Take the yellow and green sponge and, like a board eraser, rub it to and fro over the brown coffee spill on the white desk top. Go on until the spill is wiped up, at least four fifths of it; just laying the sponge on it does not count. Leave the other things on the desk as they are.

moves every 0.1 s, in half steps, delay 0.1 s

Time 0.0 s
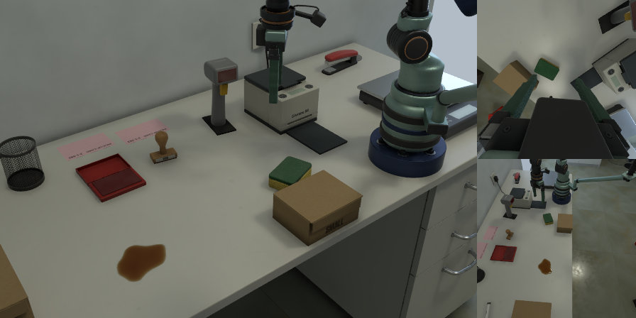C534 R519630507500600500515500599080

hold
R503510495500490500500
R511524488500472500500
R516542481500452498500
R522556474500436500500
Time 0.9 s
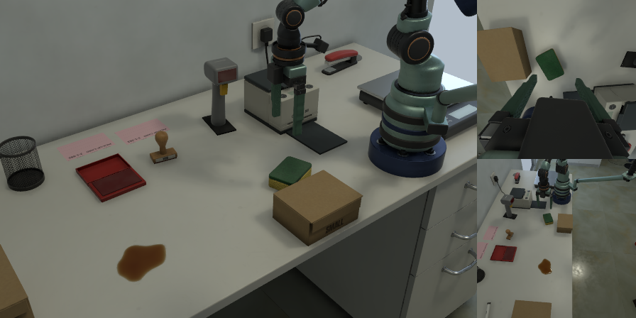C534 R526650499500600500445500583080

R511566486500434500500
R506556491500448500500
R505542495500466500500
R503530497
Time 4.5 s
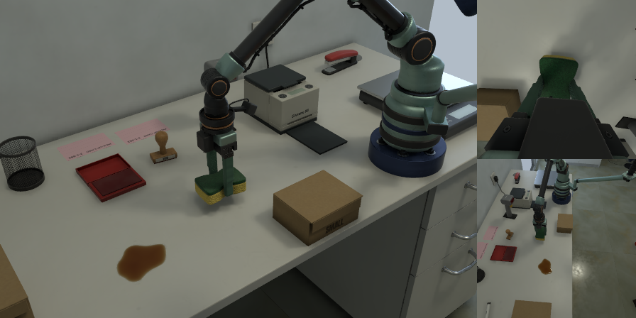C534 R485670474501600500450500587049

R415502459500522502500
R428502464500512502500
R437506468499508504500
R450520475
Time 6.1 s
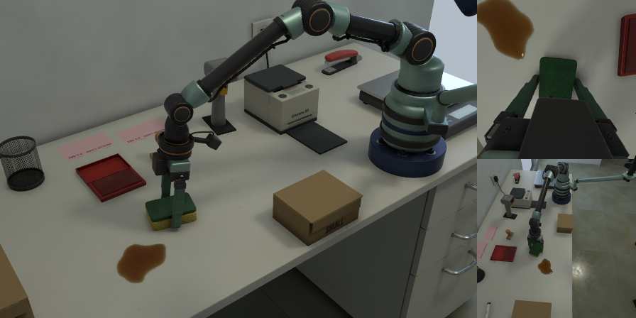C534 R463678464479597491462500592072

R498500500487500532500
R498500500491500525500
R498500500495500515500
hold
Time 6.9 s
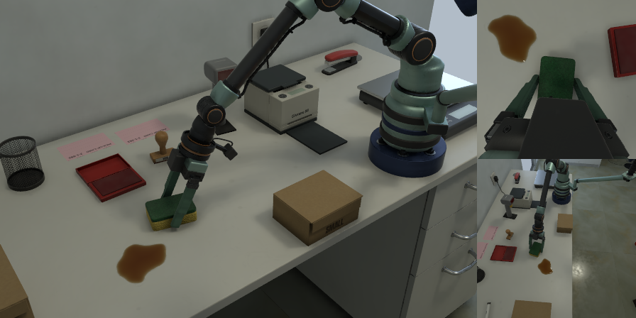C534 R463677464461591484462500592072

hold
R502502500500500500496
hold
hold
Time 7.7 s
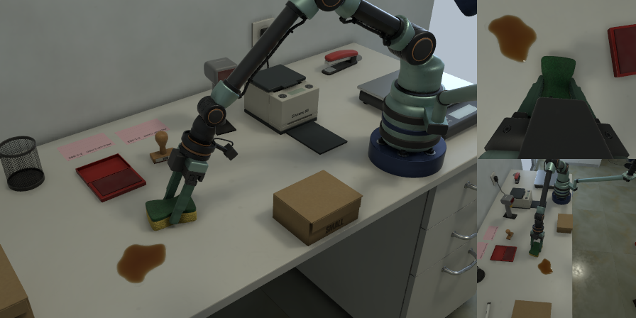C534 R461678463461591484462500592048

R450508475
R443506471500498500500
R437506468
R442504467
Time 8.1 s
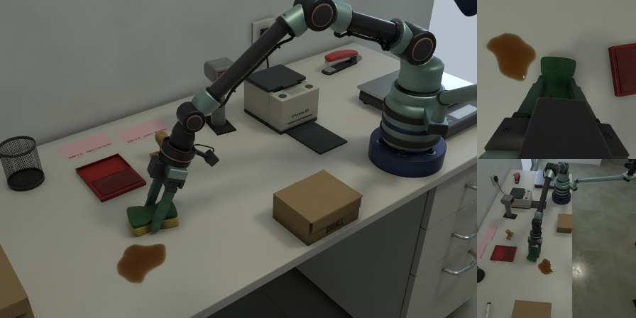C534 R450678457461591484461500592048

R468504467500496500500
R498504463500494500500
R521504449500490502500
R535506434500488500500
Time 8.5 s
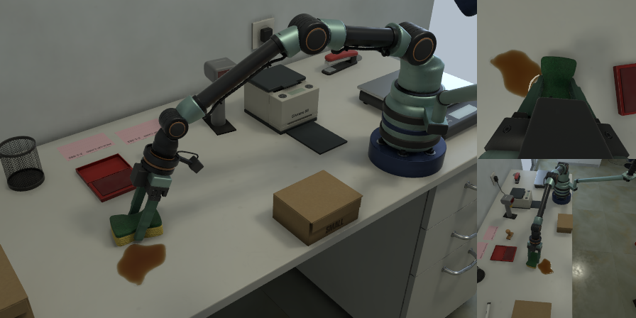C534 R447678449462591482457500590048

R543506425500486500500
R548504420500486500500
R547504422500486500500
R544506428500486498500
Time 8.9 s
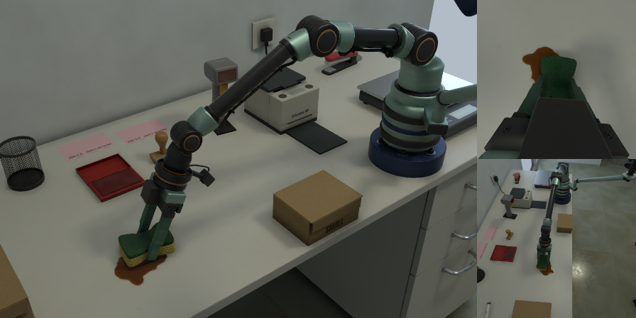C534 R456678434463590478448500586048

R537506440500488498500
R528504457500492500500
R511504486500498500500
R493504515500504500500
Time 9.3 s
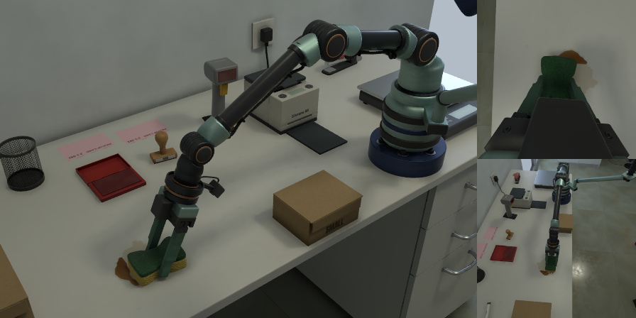C534 R461678427465590476444500583048

R477506540500510498500
R466504556500512498500
R460504563500512500500
R460504565500512500500
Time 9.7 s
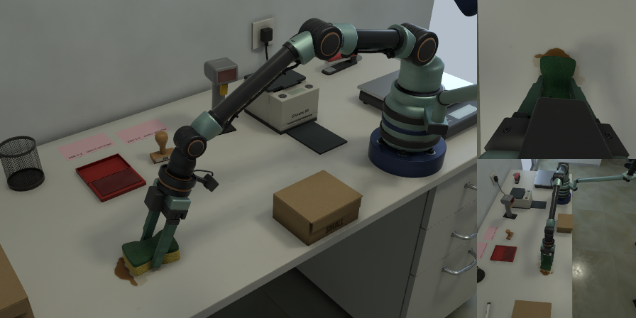C534 R454678436463591479450500587048

R464504556500510500500
R473504539500508500500
R489504512500502498500
R506504483500496498500
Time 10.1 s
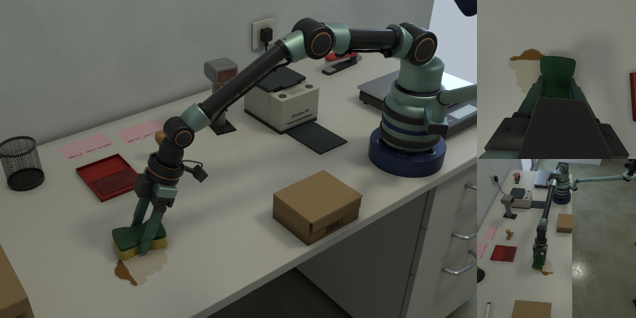C534 R449678443462591481455500589048

R521504458500492500500
R531506441500488500500
R535504434500486500500
R535504434500488500500
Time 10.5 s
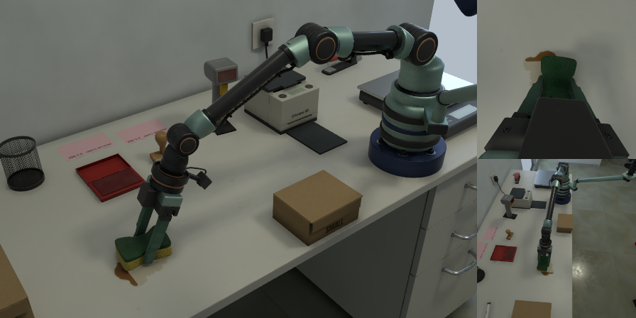C534 R454678433464590478448500585048

R531504443500490498500
R521504458500492498500
R505504485500498500500
R489506514500504500500
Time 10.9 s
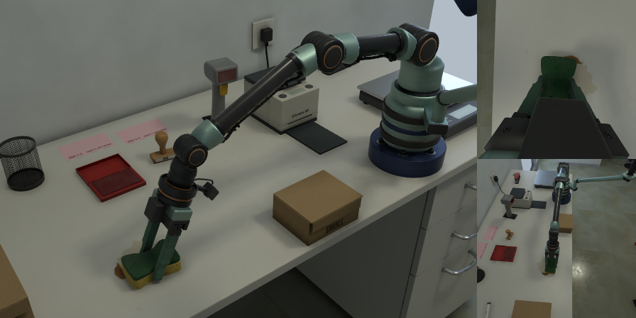C534 R458678425465591476444500583048

R473504539500508500500
R463504558500512500500
R458504565500514500500
R458504565500512498500
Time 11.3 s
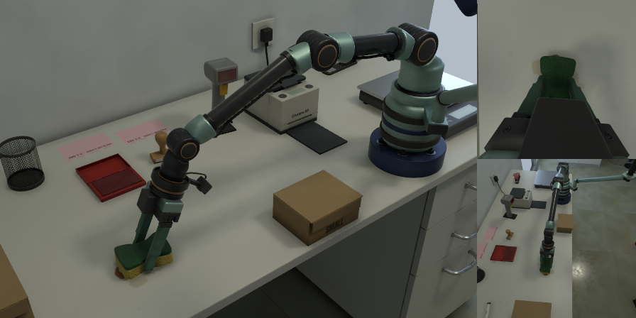C534 R451678434463590479450500587048

R464504556500510498500
R473504539500508500500
R489504512500502500500
R508504483500496500500
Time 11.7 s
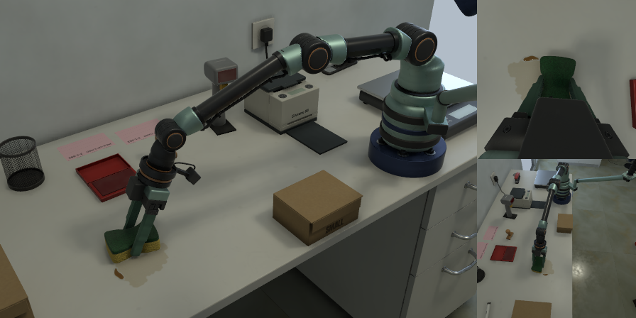C534 R446678441462591481455500589048

R521504458500492500500
R531504441500488500500
R535506434500486500500
R537504432500488498500
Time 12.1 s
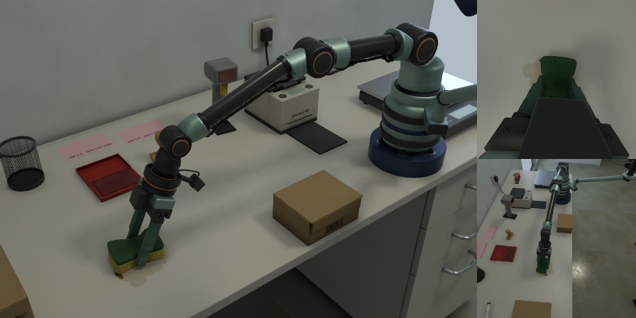C534 R451678431463590478448500585048

R533504444500490498500
R525504460500492500500
R509504488500498500500
R490504516500504500500
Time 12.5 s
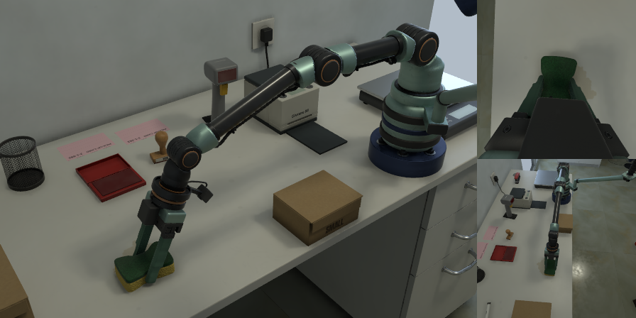C534 R455678423465590476444500583048

R477504542500508500500
R467504558500512498500
R463504566500512498500
R463504568500512500500
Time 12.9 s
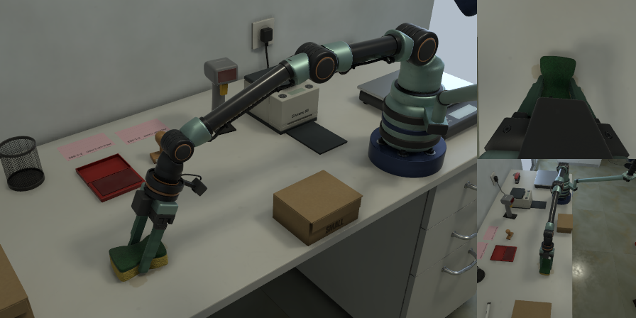C534 R449678433463591479450500587048

R469504559500510500500
R476504544500508500500
R486504528
hold
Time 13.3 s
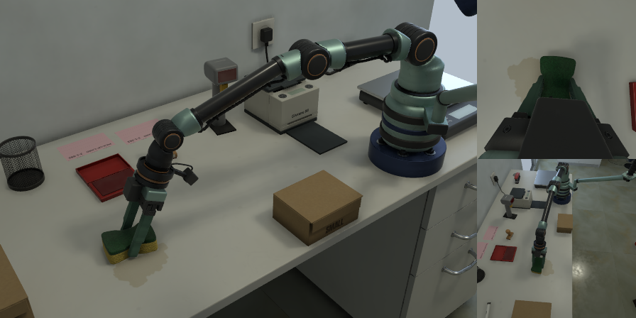C534 R444678441462590481455500589048

hold
hold
R499482506
R501462506
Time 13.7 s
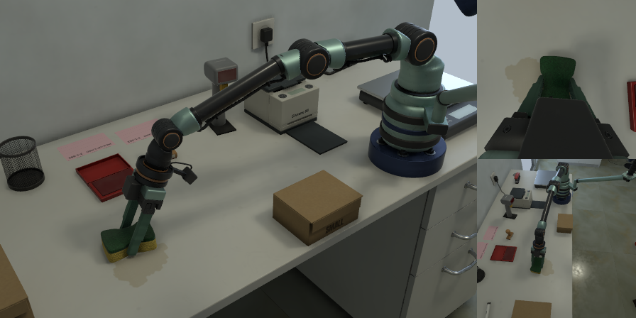C534 R444677442462591481455500589048

R512452513
R528456520502498498500
R538460524504496499500
R552470534507492495500
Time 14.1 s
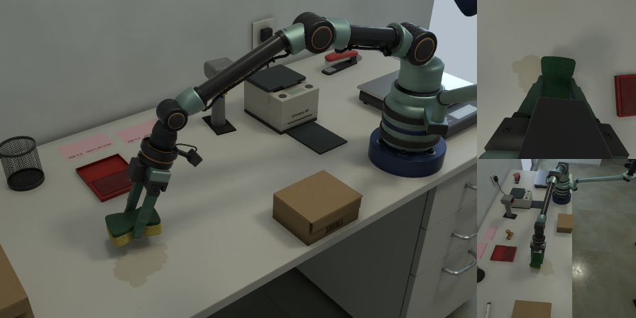C534 R449668446463591481454499589048

R577486549512486490500
R595498561517480485500
R603502565518478481500
R605502565519478479500
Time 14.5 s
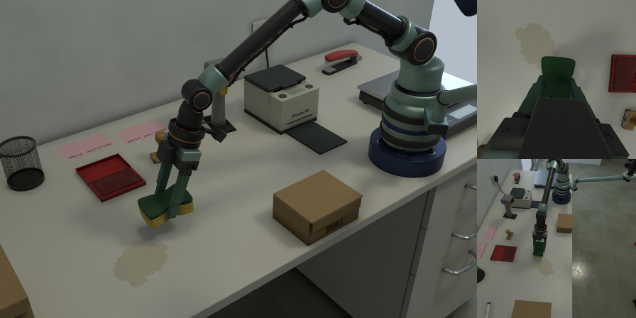C534 R468666458473595487442495582048

R605502565517478479500
R605502565515478479500
R605502565515476479500
R603500565513476478500
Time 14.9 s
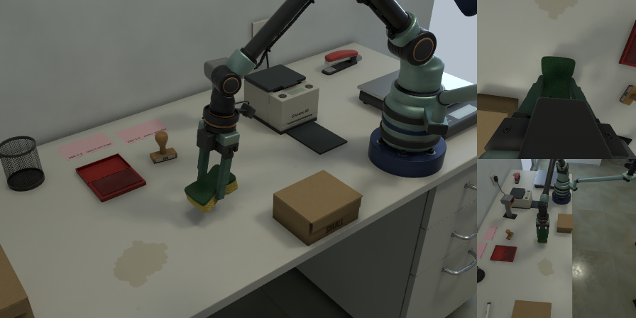C534 R490666472488599495429495570048

R603500565511476478500
R603500565510478482500
R601500565504478489500
R601506565503482495500
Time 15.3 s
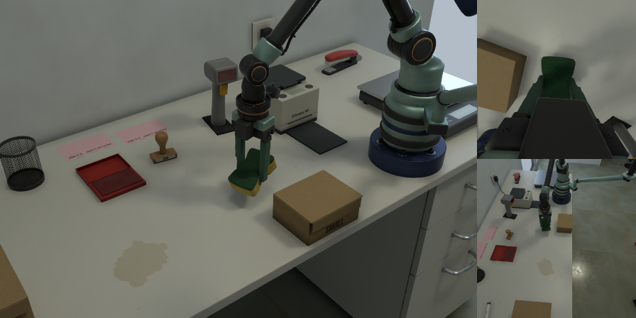C534 R512666486499600500418499557048

R599514562
R579528550500498498500
R547546528
R518550512
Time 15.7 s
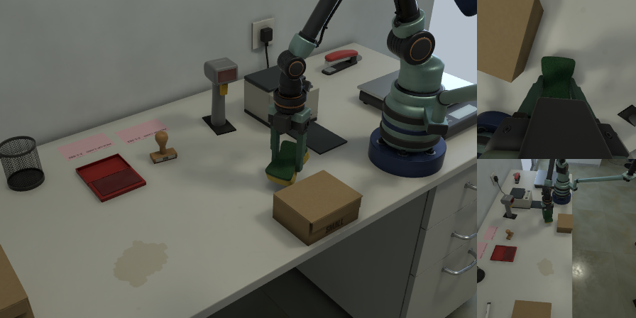C534 R528672496500600500416500554048

R505542503
R500526500
R500512500
hold
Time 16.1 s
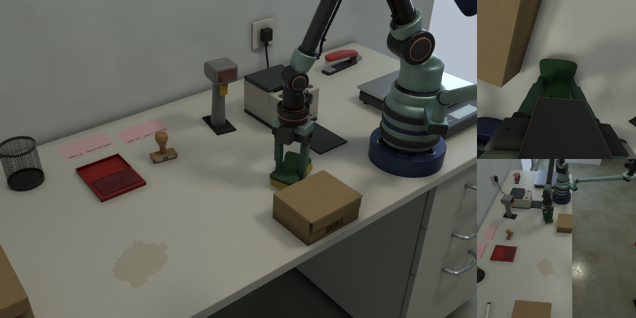C534 R528678496500600500416500554048

hold
hold
R498502498500500500532
R498500498
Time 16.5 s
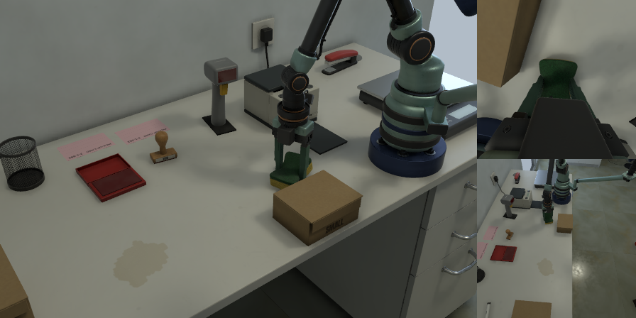C534 R528678496500600500416500554060

R500498500
R500494500
R500484500
R500470500
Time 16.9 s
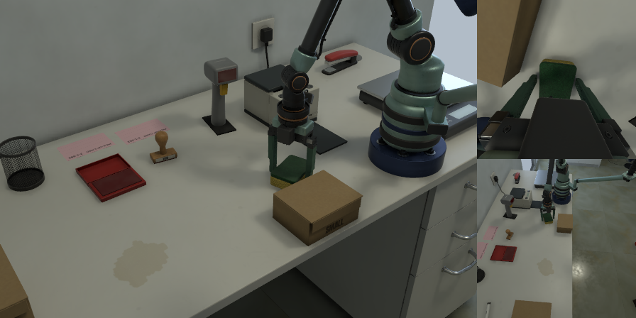C534 R528676496500600500416500554080

R500446500
R500426500
R500414500
R500412500
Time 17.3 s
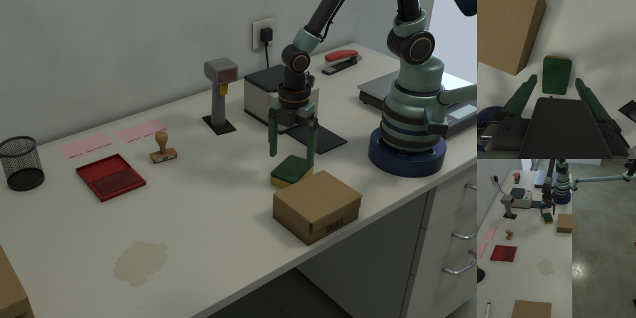C534 R528662496500600500416500554080

R500428500
R500450500
R500474500
hold
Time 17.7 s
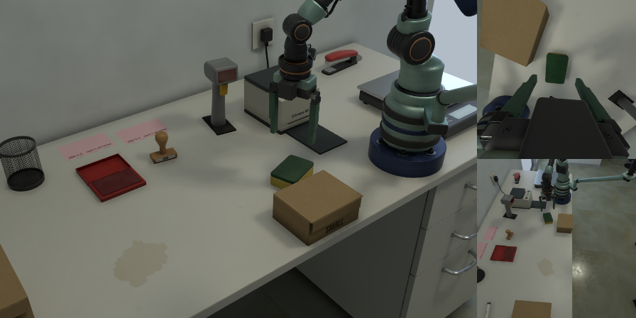C534 R528650496500600500416500554080

hold
R500500500
hold
hold
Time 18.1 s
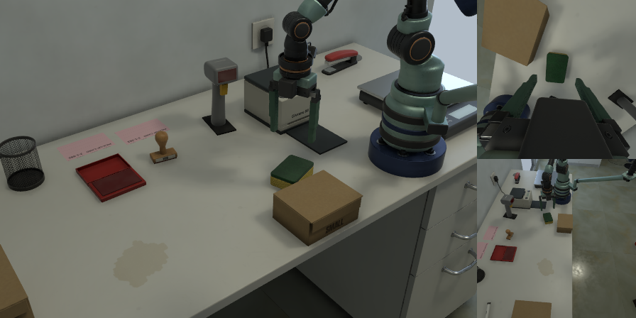C534 R528650496500600500416500554080

hold
hold
hold
hold
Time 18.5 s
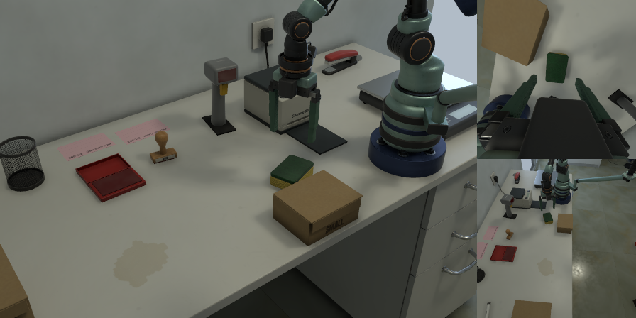C534 R528650496500600500416500554080

hold
hold
hold
hold
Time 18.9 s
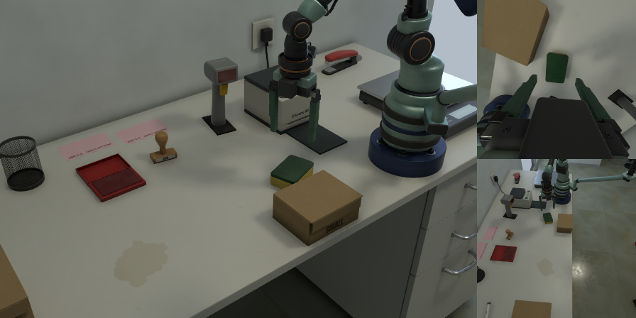C534 R528650496500600500416500554080

hold
hold
hold
hold
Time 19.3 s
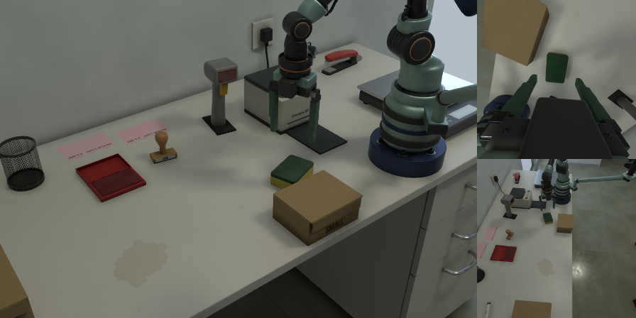C534 R528650496500600500416500554080

done
